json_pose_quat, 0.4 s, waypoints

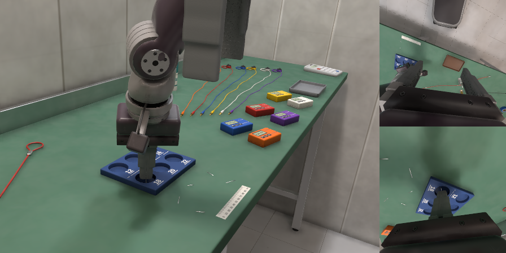R 563 -186 25, 12 -25 -96, 90 44 0, 0. L 414 -3 270, 0 0 -100, 0 100 0, 94. Camera 339 320 330, 27 -89 -37, -95 -31 7
{"right": {"position": [0.563, -0.186, 0.025], "rotation": [0.119, 0.526, 0.839, -0.072], "gripper": 0.000}, "left": {"position": [0.414, -0.003, 0.270], "rotation": [0.001, 0.000, -1.000, -0.001], "gripper": 0.094}}

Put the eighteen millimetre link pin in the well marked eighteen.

{"right": {"position": [0.563, -0.186, 0.026], "gripper": 0.004}, "left": {"position": [0.414, -0.004, 0.270]}}
